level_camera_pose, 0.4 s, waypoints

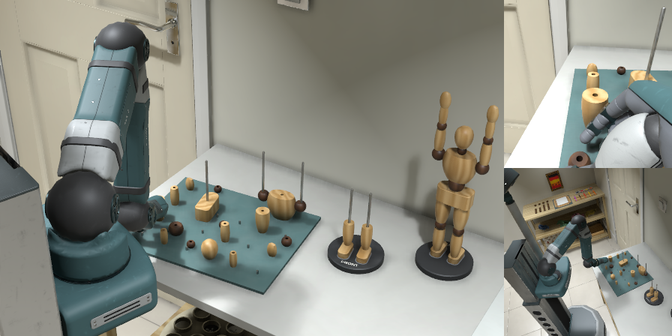R -257 1155 1581, -44 78 46, 72 0 69, 17, tips 16 24 125, 16 69 126, 6 43 74. Camera 1194, 0 54 84, 100 0 0
R436789645456578546572500569017t500500500i500500500m500500500

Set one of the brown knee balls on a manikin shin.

R436793646457578545572499569000t500507500i500490500m500500499
